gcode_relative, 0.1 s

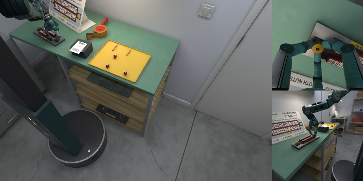R 425 310 941, 0 0 -100, 22 98 0, 23, tips 0 -19 152, 17 10 152, -18 10 152. Base. Camera -304 -685 1836, 53 21 -82, 43 -90 5

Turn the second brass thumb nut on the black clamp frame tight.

G91 G1 X0.4 Y0.3 Z-0.1 A0.0 B0.0 C0.0 S25.1
M100 (thumb) 0.0 -1.0 0.1
M100 (middle) -1.1 0.8 0.6
